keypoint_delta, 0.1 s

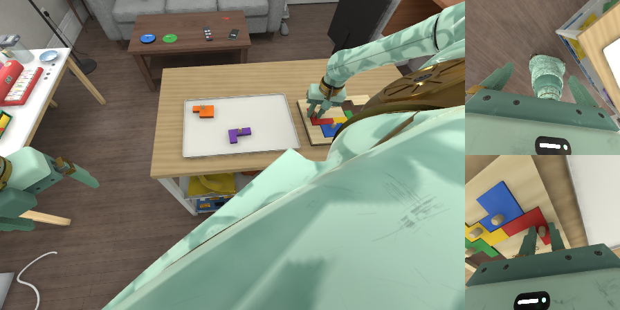R 310 557 470, 0 100 0, -99 0 15, 25. L -324 354 88, 0 100 0, 75 0 66, 110. Head -41 62. Camera 591, 0 88 47, 100 0 0

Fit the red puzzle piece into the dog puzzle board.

R501497499504501500496501501 L500500500501500501501500500
